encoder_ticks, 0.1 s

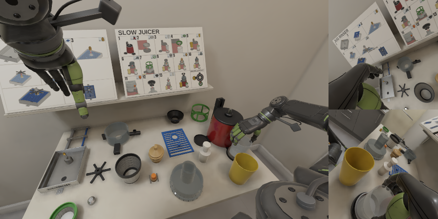R joints 66 99 -90 67 142 -79 -110, 264 -606 114, 2 1 -100, 42 91 2, 73, tips 15 2 124, 21 90 125, 4 91 125, -13 85 121, -28 87 109. L joints 127 14 -84 95 91 -96 81, 426 -24 455, 0 0 -100, -100 0 0, 96, tips 15 12 123, 21 -106 124, 4 -106 125, -13 -107 122, -28 -104 102. Torso joints 414. Base. Head -32 36. Camera 96 -49 620, 69 -43 -58, -53 -85 0
2802,3177,1023,2815,3658,1148,794,73,15,2,124,21,90,125,4,91,125,-13,85,121,-28,87,109,3498,2210,1095,3125,3084,952,2966,96,15,12,123,21,-106,124,4,-106,125,-13,-107,122,-28,-104,102,414,0,0,2048,1686,2453

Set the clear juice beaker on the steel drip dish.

2801,3176,1021,2813,3659,1148,793,77,15,-1,124,21,93,125,4,94,125,-13,88,121,-28,90,109,3498,2209,1095,3125,3085,952,2966,96,15,12,123,21,-106,124,4,-106,125,-13,-107,122,-28,-104,102,414,0,0,2048,1686,2455
